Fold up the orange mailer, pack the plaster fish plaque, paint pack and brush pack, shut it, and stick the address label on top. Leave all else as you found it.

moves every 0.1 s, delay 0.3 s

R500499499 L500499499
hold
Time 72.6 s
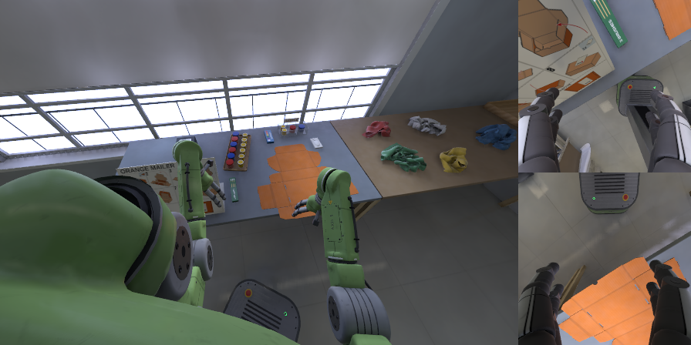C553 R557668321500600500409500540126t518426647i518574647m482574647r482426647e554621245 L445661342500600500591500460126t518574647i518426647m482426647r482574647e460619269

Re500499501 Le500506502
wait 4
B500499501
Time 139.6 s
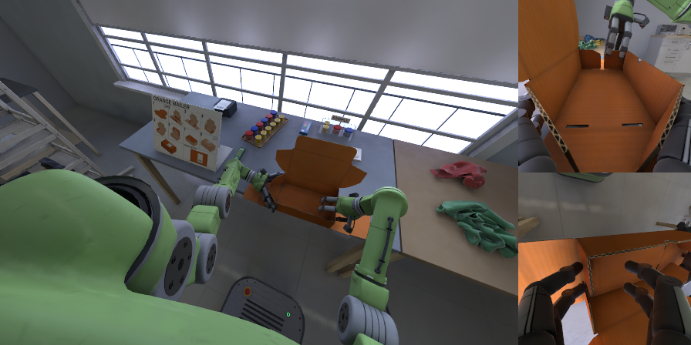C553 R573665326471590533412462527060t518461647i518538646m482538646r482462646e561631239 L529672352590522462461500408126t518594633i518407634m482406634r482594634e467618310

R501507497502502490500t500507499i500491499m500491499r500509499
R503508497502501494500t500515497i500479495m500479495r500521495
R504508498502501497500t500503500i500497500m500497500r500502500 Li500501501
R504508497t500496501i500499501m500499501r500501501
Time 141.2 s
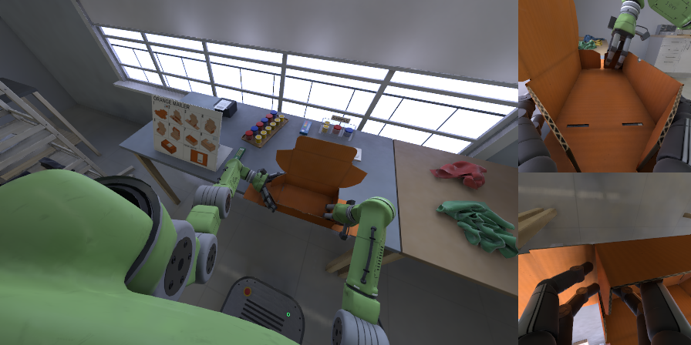C553 R578673324489592537407477530021t518476646i518514647m482514647r482485647e558636232 L529672352590522462461500408126t518594634i518407634m482406634r482594634e467618310

R500498499i500495500m500495500r500506500
R500498499t500504499i500494497m500494497r500506497
R500498499t500513496i500483490m500481489r500519489 Lt500499501i500498499
R500498499t500522491i500473482m500470480r500530480
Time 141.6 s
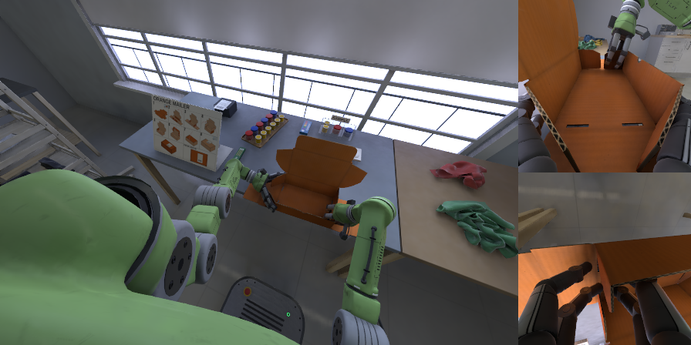C553 R578672324489592537407477530017t518475646i518508647m482508647r482490647e558636232 L529672352590522462461500408126t518594633i518407634m482406634r482594634e467618310

R500498499t500520491i500473481m500467478r500533478
Rt500516493i500477484 Li500501500
Lt500499500
hold
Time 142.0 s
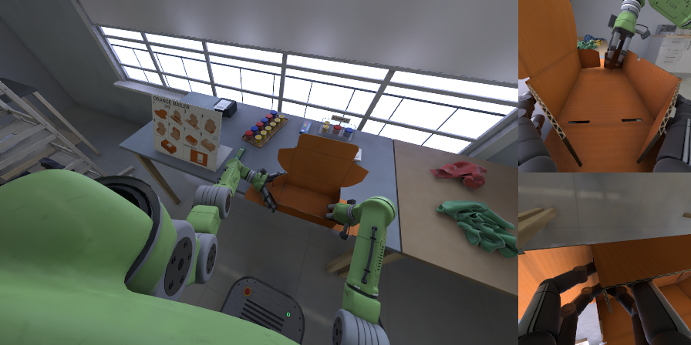C553 R578672324489592537407477530000t518484644i518498642m482506646r482492646e558636232 L529672352590522462461500408126t518593634i518405633m482406634r482594634e467618310

R500500500
Li500499500
R500501499
hold
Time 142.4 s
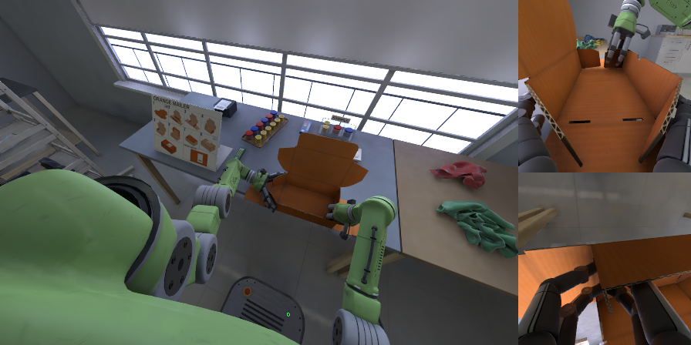C553 R578671324489592537407477530000t518484644i518498642m482506646r482493646e558636232 L529672352590522462461500408126t518593633i518407634m482406634r482594634e467618310

R500501499
hold
hold
Lt500500501i500502501
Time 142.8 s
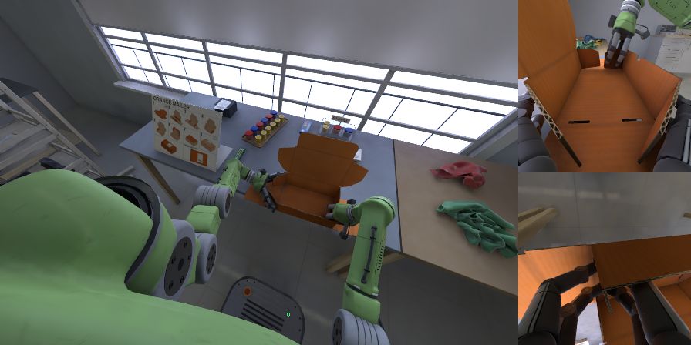C553 R578672324489592537407477530000t518484644i518498642m482506646r482493646e558636232 L529672352590522462461500408126t518593633i518405633m482406634r482594634e467618310

Lt500501500
Li500502501
hold
L498499499501499501500t500498501i500502501m500501501r500498501
L494499499501495503500
L485497502502494505500i500500501m500506504r500496502e492508482
L475495507502497506500i500499500m500510507r500491506e489507489
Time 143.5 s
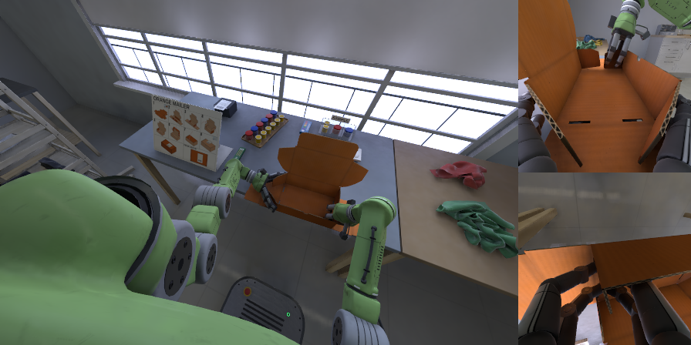C553 R578672324489592537407477530000t518484644i518498642m482506646r482493646e558636232 L529672352590522462461500408126t518594633i518406634m482406634r482594634e467618310

R500501499 L472496509503500506500m500510507r500489508e490505498
R500504499e500499499 L478498507502500505500t500497502i500504502m500505503r500495502e493503501
R500507499 L488499504501500504500t500489506i500515508m500514506r500487505e496501500
R500509499 L494498501t500496503i500503501m500505503r500496502e498499501
